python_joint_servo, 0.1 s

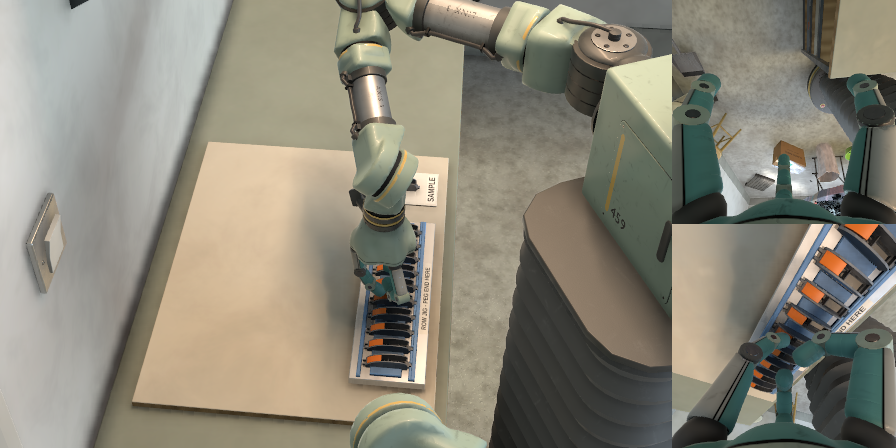R joints 90 57 -121 133 -136 80 82, 332 -261 879, 0 0 -100, -92 40 0, 10, tips 0 0 147, 16 10 109, -16 10 108. L joints 106 48 -97 92 -117 115 -84, 522 292 1106, 0 0 -100, 0 -100 0, 142, tips 0 82 147, 71 -41 147, -71 -41 147. Torso joints 425. Base. Camera 722 750 2113, -21 -67 -71, -95 31 -1
right.servo_j([1.563, 0.987, -2.112, 2.329, -2.376, 1.400, 1.437])
right.gripper.move(0.010)
right.move_thumb(0.000, 0.000, 0.147)
right.move_index(0.016, 0.010, 0.109)
right.move_middle(-0.016, 0.010, 0.108)
left.servo_j([1.848, 0.830, -1.698, 1.614, -2.049, 2.009, -1.459])
left.gripper.move(0.142)
left.move_thumb(0.000, 0.082, 0.147)
left.move_index(0.071, -0.041, 0.147)
left.move_middle(-0.071, -0.041, 0.147)
torso.move(0.425)
base.move(0.000, 0.000, 0.000)

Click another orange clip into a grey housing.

right.servo_j([1.538, 0.984, -2.116, 2.314, -2.395, 1.386, 1.443])
right.move_index(0.016, 0.009, 0.109)
right.move_middle(-0.016, 0.010, 0.109)
